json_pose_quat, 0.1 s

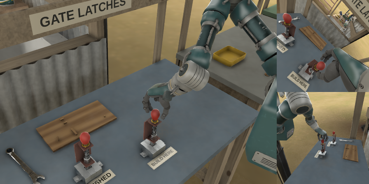R 419 30 191, -1 0 -100, 100 -9 -1, 43, tips 15 18 124, 24 77 125, 6 75 125, -10 41 60, -22 40 54. Base. Camera 102 683 837, 41 -68 -61, -84 -55 5
{"arm": {"position": [0.419, 0.030, 0.191], "rotation": [0.001, -0.740, -0.673, 0.004], "gripper": 0.043, "thumb": [0.015, 0.018, 0.124], "index": [0.024, 0.077, 0.125], "middle": [0.006, 0.075, 0.125], "ring": [-0.010, 0.041, 0.060], "little": [-0.022, 0.040, 0.054]}, "base": [0.000, 0.000, 0.000]}

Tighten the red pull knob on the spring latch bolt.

{"arm": {"position": [0.420, 0.030, 0.192], "rotation": [0.000, -0.555, -0.832, 0.000], "gripper": 0.046, "thumb": [0.015, 0.016, 0.124], "index": [0.024, 0.078, 0.125], "middle": [0.006, 0.077, 0.125], "ring": [-0.010, 0.041, 0.064], "little": [-0.021, 0.039, 0.058]}}
